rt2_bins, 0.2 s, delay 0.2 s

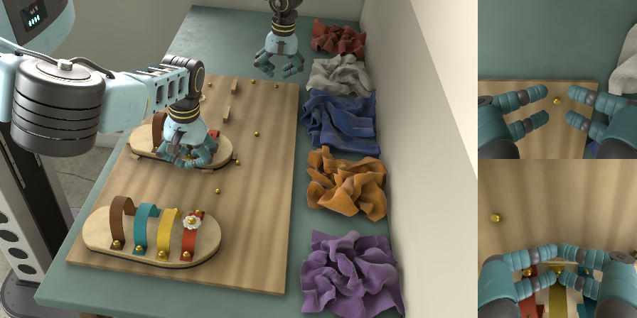R 395 -70 30, 1 0 -100, -100 6 -1, 0, tips 19 -7 108, 19 7 108, -19 9 107, -19 -9 107. L 561 309 34, 1 0 -100, 100 0 1, 20, tips 18 18 109, 19 -18 109, -19 -18 109, -19 18 109. Base. Camera 569 -697 663, -7 72 -69, 99 14 4

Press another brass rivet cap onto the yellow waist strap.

0 128 128 126 128 128 128 255 128 128 128 128 128 128 128 128 128 128 128 128 128 128 128 128 128 128 207 128 128 128 128 128 128 128 128 128 128 128 128 128 128 128
